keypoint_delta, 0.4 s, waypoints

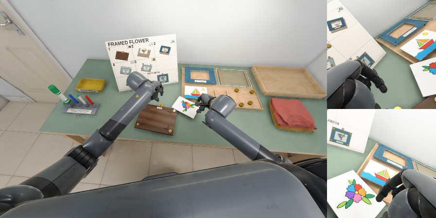R 196 575 383, -20 98 5, 22 -1 98, 17, tips 17 23 124, 26 69 125, 6 44 75, -13 40 67. L -27 560 449, 19 98 -10, -28 -4 -96, 17, tips 17 -23 123, 26 -69 125, 6 -44 75, -13 -40 67. Base. Head -9 57. Camera 1410, 0 84 54, 100 0 0

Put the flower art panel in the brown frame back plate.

R516515480487497535513499513t500500499i500500500m500500500r500500499 L562536526508496492516496500t500501500i500500500m500500500r500500500 B500500500
